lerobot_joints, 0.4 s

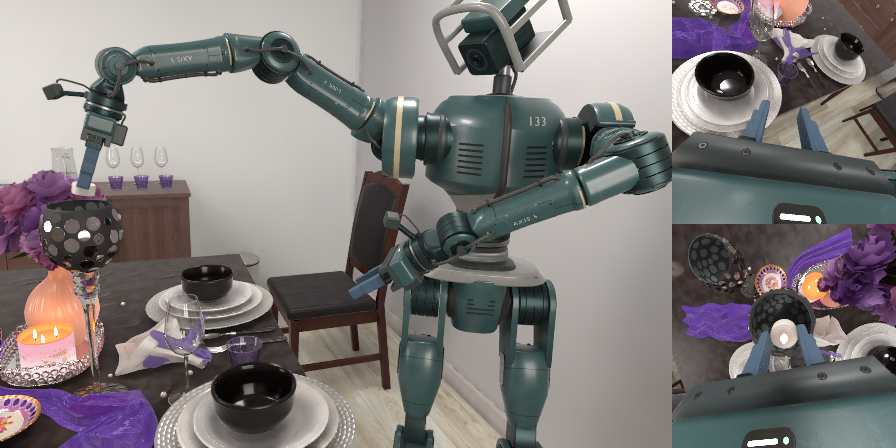R joints -32 131 -30 46 -20 62 7, 385 -761 440, 16 -27 -95, -84 -54 1, 37. L joints 91 -8 -117 88 126 -11 149, 315 -265 253, -18 -79 -59, -98 15 9, 39. Torso joints 498. Camera 1198 -188 591, -96 -14 -24, -15 99 3
{"right_j1.pos": -31.8, "right_j2.pos": 130.9, "right_j3.pos": -30.3, "right_j4.pos": 45.8, "right_j5.pos": -20.2, "right_j6.pos": 62.3, "right_j7.pos": 7.5, "right_grip.pos": 33, "left_j1.pos": 91.1, "left_j2.pos": -8.1, "left_j3.pos": -116.7, "left_j4.pos": 87.6, "left_j5.pos": 125.8, "left_j6.pos": -11.3, "left_j7.pos": 149.0, "left_grip.pos": 36, "t1.pos": 497.9}

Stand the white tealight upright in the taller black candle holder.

{"right_j1.pos": -36.9, "right_j2.pos": 129.0, "right_j3.pos": -27.2, "right_j4.pos": 42.6, "right_j5.pos": -19.2, "right_j6.pos": 64.0, "right_j7.pos": 6.8, "right_grip.pos": 32, "left_j1.pos": 91.0, "left_j2.pos": -8.1, "left_j3.pos": -116.7, "left_j4.pos": 87.6, "left_j5.pos": 125.8, "left_j6.pos": -11.4, "left_j7.pos": 149.0, "left_grip.pos": 36, "t1.pos": 497.8}
